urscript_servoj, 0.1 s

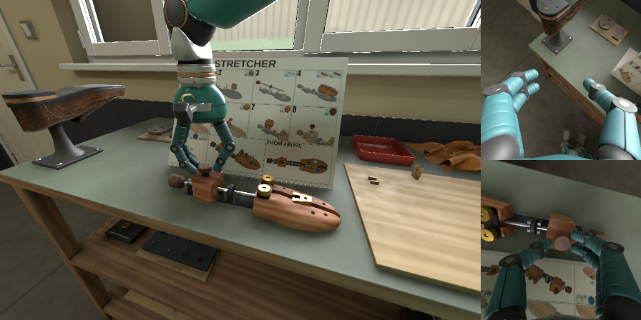R joints 109 24 -101 68 -73 68 162, 526 18 76, -1 0 -100, 19 98 0, 31, tips 0 -25 146, 12 24 147, -12 23 147. L joints 60 87 -31 126 -117 84 -21, 507 349 259, 60 16 -78, 26 -97 0, 69, tips 0 44 145, 12 -43 147, -12 -43 147. Torso joints 459. Base. Head -7 28. Camera 197 -11 254, 88 -11 -46, -12 -99 0
servoj([1.9009, 0.4197, -1.7556, 1.1815, -1.2705, 1.1944, 2.8357]) # right
rq_move(192) # right
set_thumb([0.000, -0.025, 0.146]) # right
set_index([0.012, 0.024, 0.147]) # right
set_middle([-0.012, 0.023, 0.147]) # right
servoj([1.0437, 1.5191, -0.5412, 2.1955, -2.0469, 1.4705, -0.3636]) # left
rq_move(115) # left
set_thumb([0.000, 0.044, 0.145]) # left
set_index([0.012, -0.043, 0.147]) # left
set_middle([-0.012, -0.043, 0.147]) # left
set_torso([0.459])
set_base([0.000, 0.000, 0.0000])
set_head([-0.1214, 0.4804])

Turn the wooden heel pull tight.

servoj([1.9046, 0.4192, -1.7531, 1.1805, -1.2681, 1.1986, 2.8347]) # right
rq_move(191) # right
set_middle([-0.012, 0.024, 0.146]) # right
rq_move(114) # left
set_base([0.000, 0.000, -0.0002])
set_head([-0.1203, 0.4803])
